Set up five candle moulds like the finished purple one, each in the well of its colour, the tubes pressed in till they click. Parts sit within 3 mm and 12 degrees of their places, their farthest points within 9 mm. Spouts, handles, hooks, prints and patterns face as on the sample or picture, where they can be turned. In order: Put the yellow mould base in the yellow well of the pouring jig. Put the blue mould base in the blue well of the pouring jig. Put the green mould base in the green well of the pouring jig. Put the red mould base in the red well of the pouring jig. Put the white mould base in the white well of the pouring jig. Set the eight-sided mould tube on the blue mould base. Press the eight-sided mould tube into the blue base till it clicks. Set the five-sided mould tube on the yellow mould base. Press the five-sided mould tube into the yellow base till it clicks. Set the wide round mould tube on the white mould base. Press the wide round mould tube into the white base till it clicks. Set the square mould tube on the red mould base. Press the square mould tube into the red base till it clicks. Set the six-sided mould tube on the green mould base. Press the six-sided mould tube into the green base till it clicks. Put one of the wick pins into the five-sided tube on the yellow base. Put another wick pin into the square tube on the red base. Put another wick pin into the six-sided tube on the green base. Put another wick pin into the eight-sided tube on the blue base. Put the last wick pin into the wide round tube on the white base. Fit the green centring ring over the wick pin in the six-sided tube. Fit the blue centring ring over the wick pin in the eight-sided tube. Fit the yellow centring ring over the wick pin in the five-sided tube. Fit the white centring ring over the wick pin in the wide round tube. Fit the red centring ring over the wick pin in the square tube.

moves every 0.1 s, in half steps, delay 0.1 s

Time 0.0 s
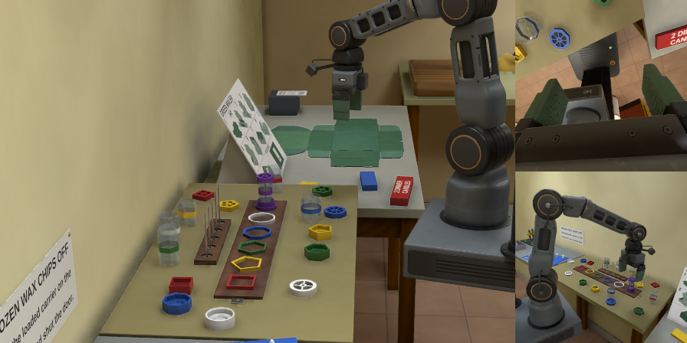C518 R553633766499600500538501592094e610559708

hold
B501500503
B502500512
B505500526
R499500498 B507500539
B510500549
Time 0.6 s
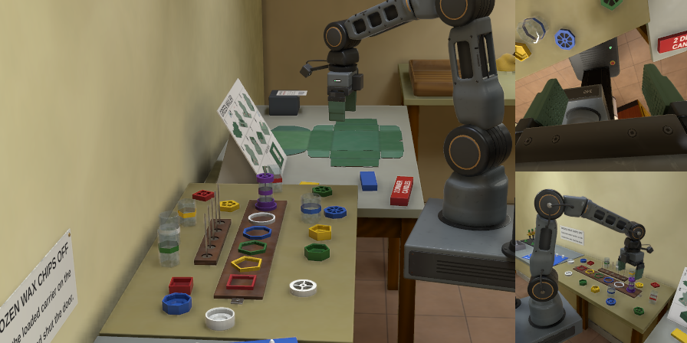C518 R548633763499600500534501594094e609559708

B511501558
B513501565
R499500498 B514501570
B515501574
B515501576
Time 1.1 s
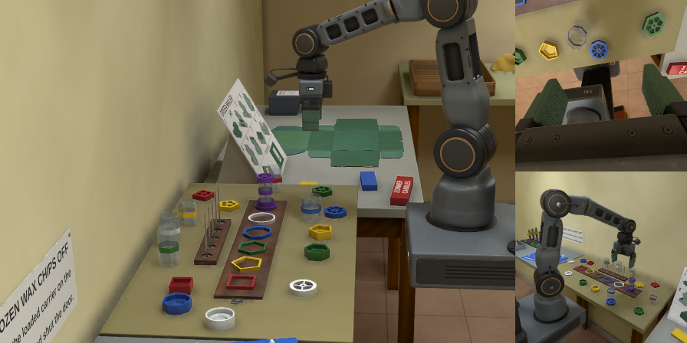C518 R527633742499600500510501599094e600559704

B515501575
B514501572
B513501568
B512501561
B510501551
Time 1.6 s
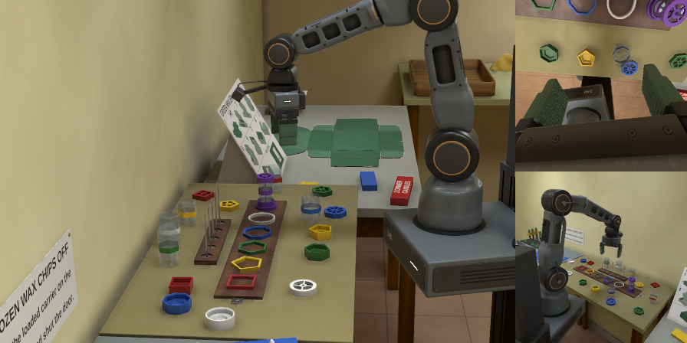C518 R510633711500600499480500598094e590559695

B508501541
R501498502 B506501530
B504500518
R499500503
hold
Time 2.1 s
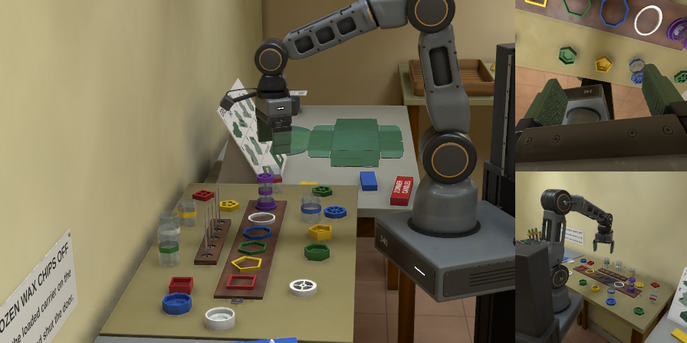C518 R506633700500600499471500596094e587559692

hold
hold
R500502500500500500475
R508512502
R518526503
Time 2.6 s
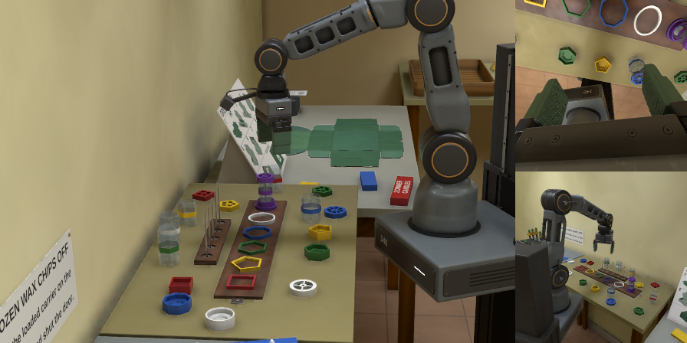C518 R506634700499600499471500596094e587559692

R528542504500502500500
R534556505
R540566509500502500500
R545572508500502500500
R547574509500502500500
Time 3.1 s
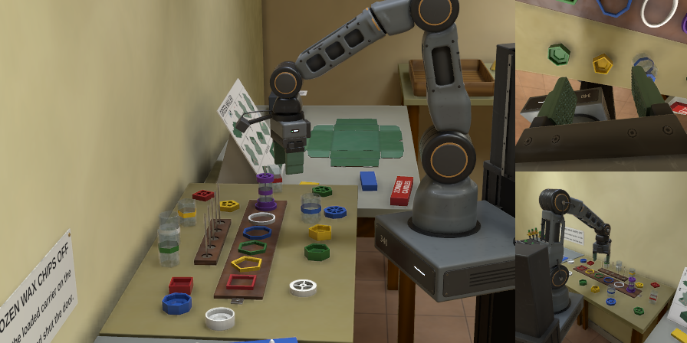C518 R516650702499600499473500596069e590558692

R547574509500502500500
R546574507500502500500
R545572508500502500500
R537566508500502500500
R529556506500502500500
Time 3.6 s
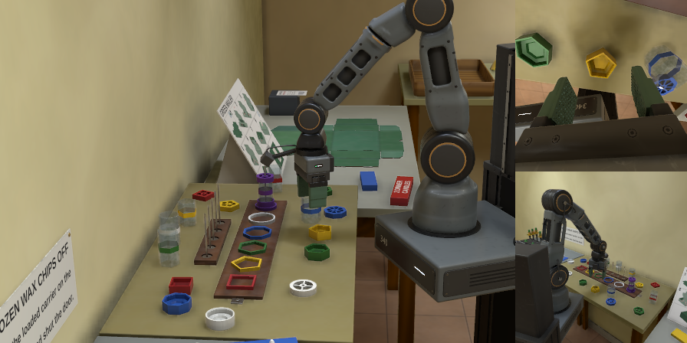C518 R528671705499600499475500597069e586559693

R520540502
R512526500502502499500
R505514501
R503504501500500500500
R500500500
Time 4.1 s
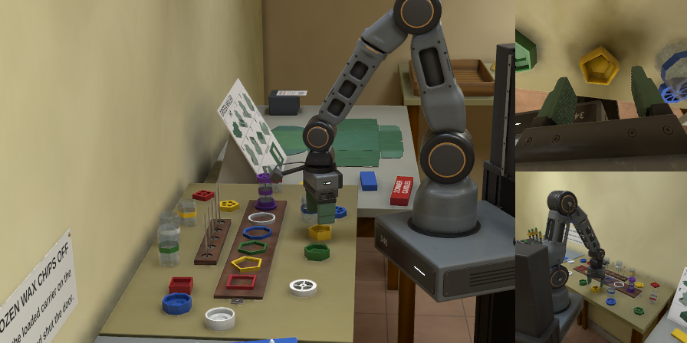C518 R531677705500600500476500597069e582560694

hold
hold
hold
R500522500
R498544501
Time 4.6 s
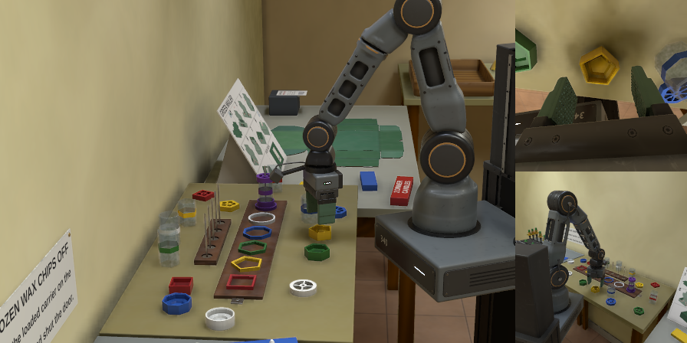C518 R531679705500600500476500597069e580560695

R498546501
R500536500
R500520500
hold
hold
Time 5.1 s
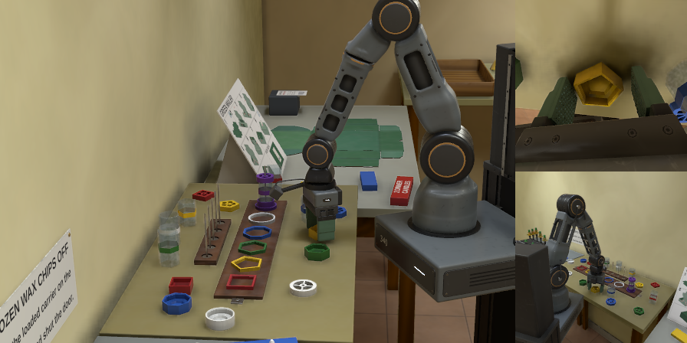C518 R531687705500600500476500597069e572563697

hold
R500500500500500500460
R500500500500500500460
R500500500500500500460
hold
R500500500500500500460
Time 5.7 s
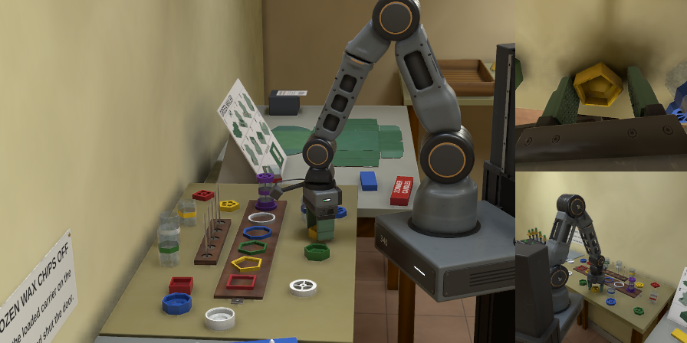C518 R531687705500600500476500597057e572563697

R500500500500500500460
R500500500500500500490
R500500500500500500490
R500498500500500500490
R500488500
R498476497
R481472481500502500500
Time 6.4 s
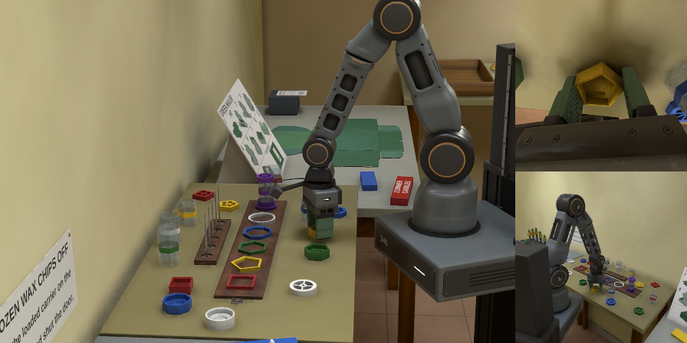C518 R531686705500600500476500597050e573563696

R461474463
R445482447
R437488438500502500500
R432490434
R432492434498502501500
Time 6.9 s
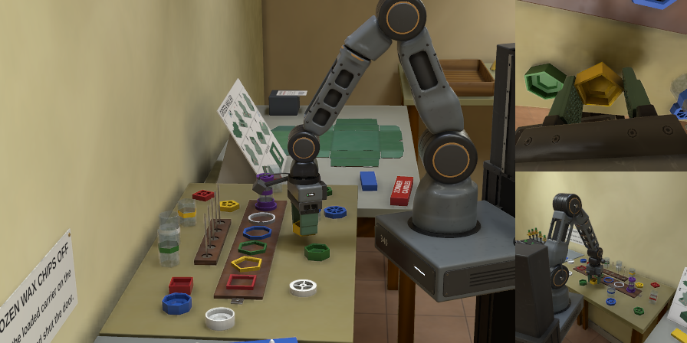C518 R518680692500600501478499597050e570564690

R432494434
R432496434498502501500
R432496434
R433496435500504500500
R440500443
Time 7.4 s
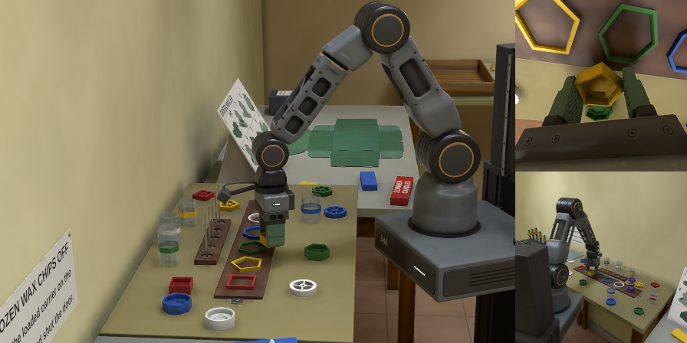C518 R500678673500600500479500598050e559570683

R451504453498502501500
R466508467
R479512480
R490508492
R497502499500502500500
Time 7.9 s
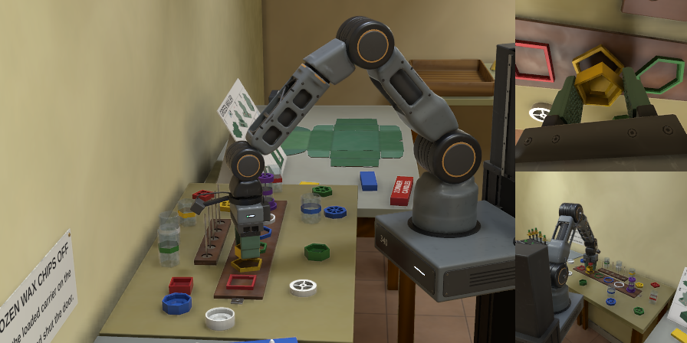C518 R490680663500600499481501598050e552575679

hold
hold
R500510500
R501518502
R500518500
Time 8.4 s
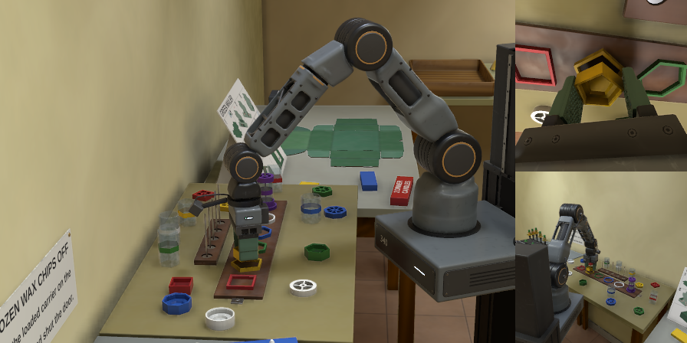C518 R489681663500600499482501598050e552575679

R500514500
R500512500
R500512500
hold
hold
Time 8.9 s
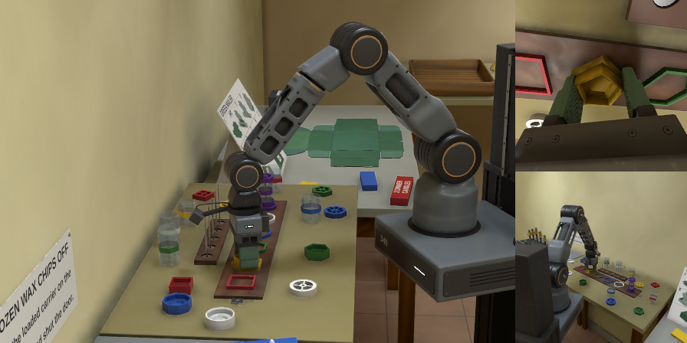C518 R489685663500600499482501598050e550577678

R500502500500500500520
hold
hold
hold
hold
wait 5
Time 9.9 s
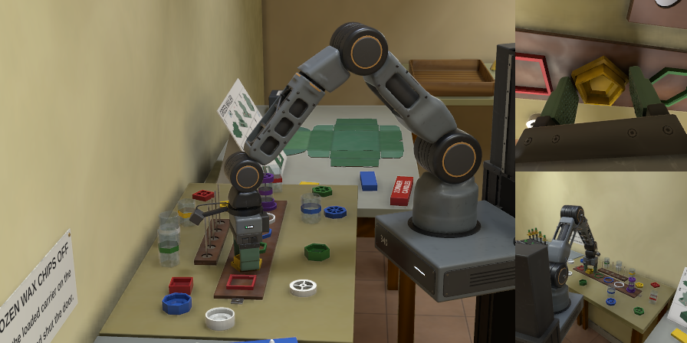C518 R490685663500600499482500598069e550577678

R501498502
R500482500
R499464498500498500500
R490452487500494500500
R479448473500490500500
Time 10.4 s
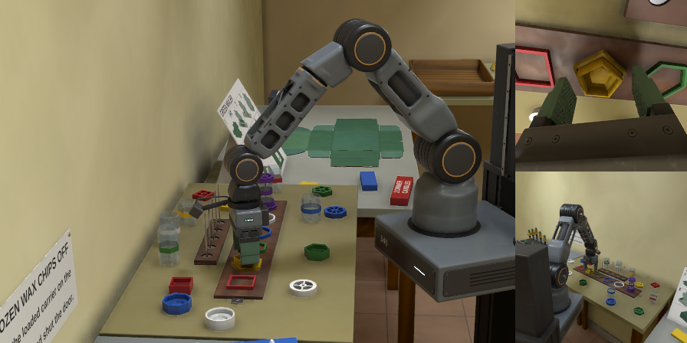C518 R489679662500600499480501598070e552574679

R462460453500486500500
R450478437500484500500
R445494428500484500500
R443502425500482500500
R443508425500482500500
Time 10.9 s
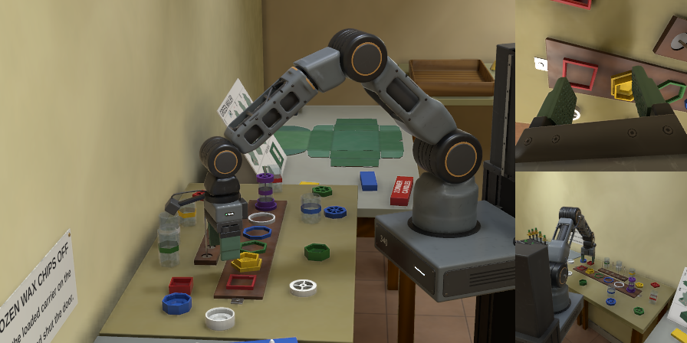C518 R477673647500600499467500594070e548579673

R442512427498484501500
R442512427498484501500
R445512428500482500500
R450516437500482500500
R457516449498484501500
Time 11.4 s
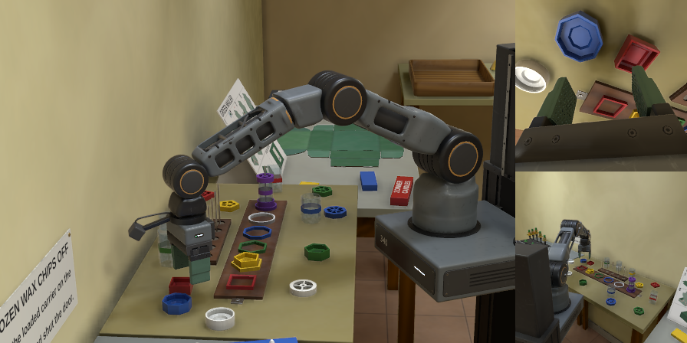C518 R463676627501600500451501587070e537598662

R469516465499486503500
R482516478499490503500
R492508491498494501500
hold
R500500500
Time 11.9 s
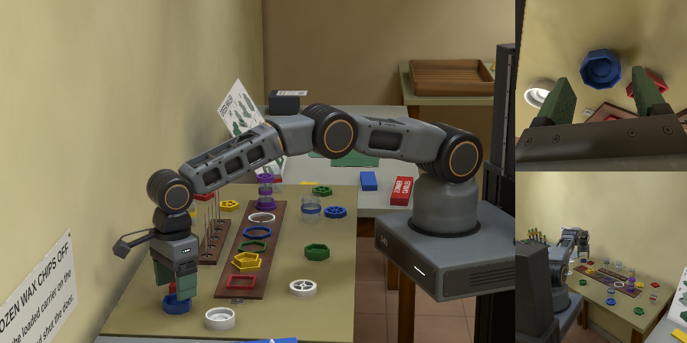C518 R457680620500600499443501582070e532613657

R500500500
R500502500
R500518500
R500534500
R500536500
R500530500
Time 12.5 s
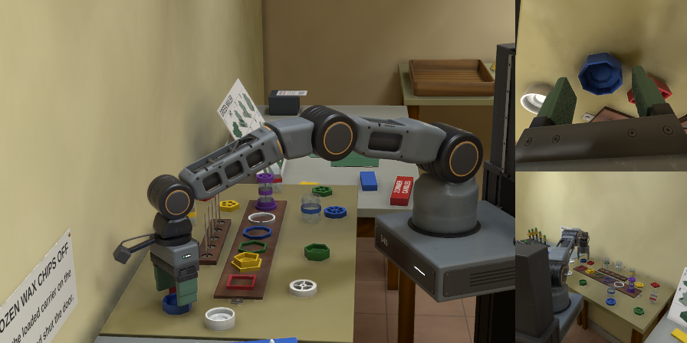C518 R457683620500600499443501582070e532615657

R500516500
R500504500
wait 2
R498500501500500500460
R500500500500500500460
R500500500500500500460
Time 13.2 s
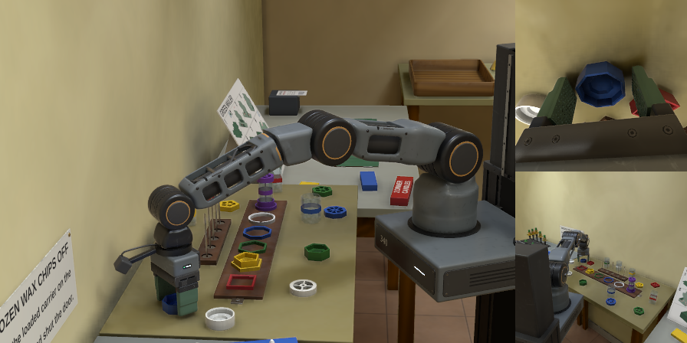C518 R457687620500600499443501582070e531617657

hold
hold
R500500500500500500460
R500500500500500500460
R500500500500500500490
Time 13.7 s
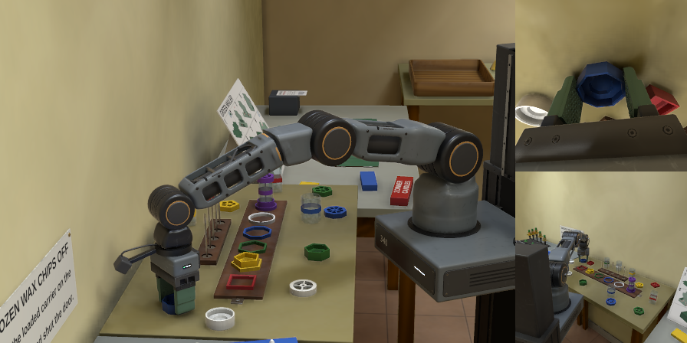C518 R457687620500600499443501582052e531617657

R500498500500500500490
R500488500500500500490
R500472500
R502448503
R502426508
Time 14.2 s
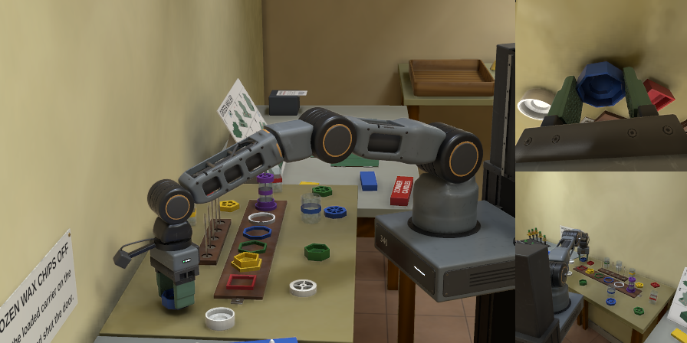C518 R457683620500600499443501582052e531615657

R509412518
R515408533502498499500
R526418555
R533436571
R540462586
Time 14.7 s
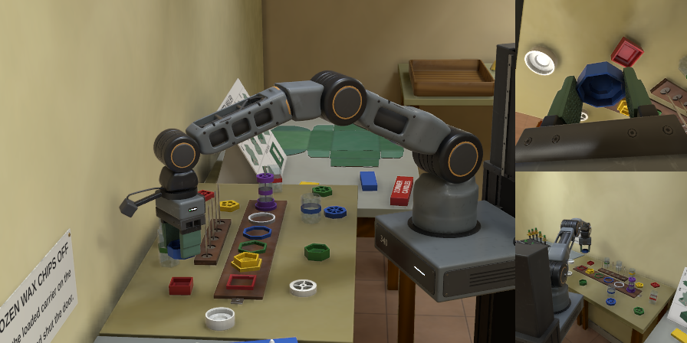C518 R462659632500600499442500582052e539593665

R544484593500498500500
R543496595
R544498597
R544500597
R543502595502498499500
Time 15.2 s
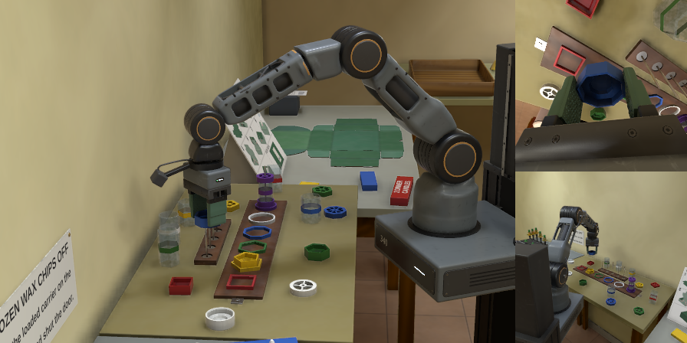C518 R474657658499600499442500581052e551576678

R543502595
R544502597
R546500596500498500500
R545502594
R542510594
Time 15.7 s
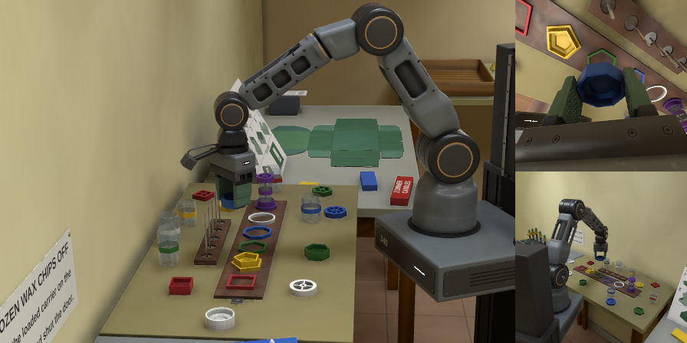C518 R486657685499600499440500580052e562567689

R541524592
R537546581502498499500
R530566566
R519574543
R509570523
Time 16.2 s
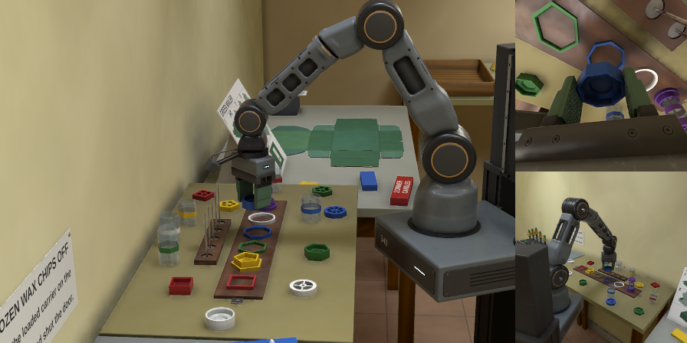C518 R494669704499600499440500580052e563567695

R503556510500498500500
R502536503
R501518502
hold
hold
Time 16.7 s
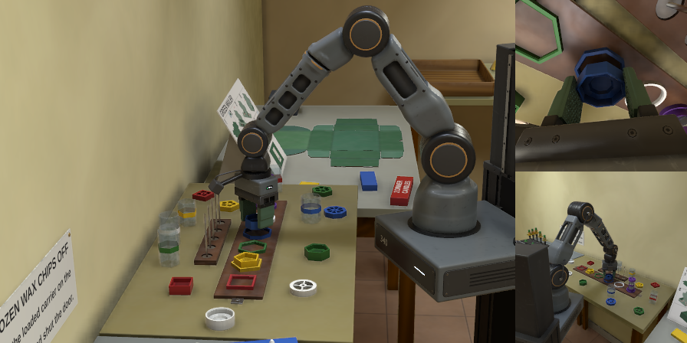C518 R495680707499600500439500579052e556571697

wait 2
R499508498
R501518497
R499520498
R500516500
R500512500
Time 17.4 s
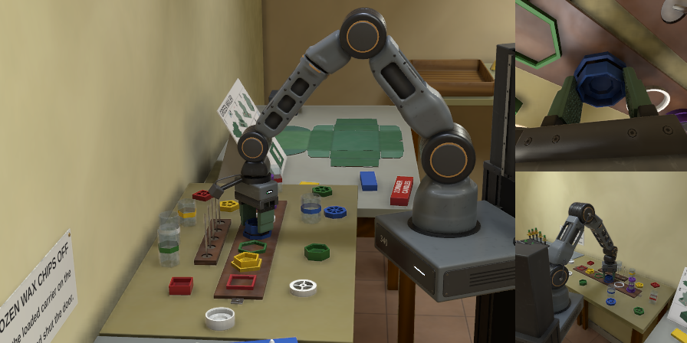C518 R495683706499600500439500579052e554572697

R500510500
hold
R500502500
hold
hold
R500502500500500500515
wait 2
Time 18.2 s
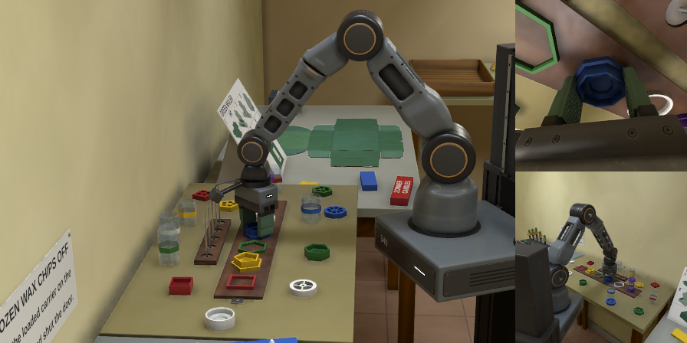C518 R495685706499600500439500579052e553573698

hold
hold
hold
R501492497
R500472500
